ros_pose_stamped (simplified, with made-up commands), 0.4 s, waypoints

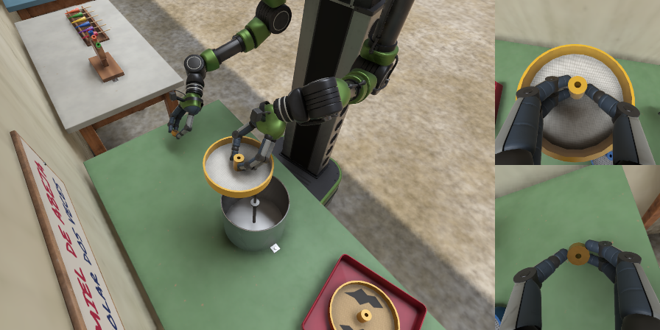R 502 -231 69, 73 -2 -69, -21 -96 -19, 24, tips 0 -21 146, 12 20 147, -12 20 146. L 563 136 282, 76 -12 -64, -15 -99 0, 18, tips 0 18 145, 12 -17 146, -12 -17 147. Base. Camera 872 429 840, -45 -39 -81, -66 75 0
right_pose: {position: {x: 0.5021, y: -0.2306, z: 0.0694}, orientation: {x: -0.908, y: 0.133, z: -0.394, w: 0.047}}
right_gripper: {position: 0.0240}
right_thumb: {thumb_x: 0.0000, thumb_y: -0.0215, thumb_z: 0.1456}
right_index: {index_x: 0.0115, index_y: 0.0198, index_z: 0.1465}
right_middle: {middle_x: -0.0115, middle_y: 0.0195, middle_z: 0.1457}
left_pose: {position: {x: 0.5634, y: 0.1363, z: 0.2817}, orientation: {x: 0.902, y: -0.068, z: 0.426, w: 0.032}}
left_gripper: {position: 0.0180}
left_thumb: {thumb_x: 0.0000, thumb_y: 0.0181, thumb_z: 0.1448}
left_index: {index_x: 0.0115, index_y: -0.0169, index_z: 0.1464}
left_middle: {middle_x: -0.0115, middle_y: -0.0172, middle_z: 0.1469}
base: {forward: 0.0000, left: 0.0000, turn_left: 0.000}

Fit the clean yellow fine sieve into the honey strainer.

right_pose: {position: {x: 0.5021, y: -0.2306, z: 0.0696}, orientation: {x: -0.908, y: 0.133, z: -0.393, w: 0.046}}
right_gripper: {position: 0.0086}
right_thumb: {thumb_x: 0.0000, thumb_y: -0.0121, thumb_z: 0.1427}
right_index: {index_x: 0.0115, index_y: 0.0105, index_z: 0.1436}
right_middle: {middle_x: -0.0115, middle_y: 0.0133, middle_z: 0.1437}
left_pose: {position: {x: 0.5565, y: 0.1850, z: 0.2650}, orientation: {x: 0.901, y: -0.068, z: 0.426, w: 0.031}}
left_gripper: {position: 0.0031}
left_thumb: {thumb_x: 0.0000, thumb_y: 0.0093, thumb_z: 0.1417}
left_index: {index_x: 0.0115, index_y: -0.0100, index_z: 0.1443}
left_middle: {middle_x: -0.0115, middle_y: -0.0095, middle_z: 0.1445}
base: {forward: -0.0001, left: 0.0000, turn_left: 0.000}
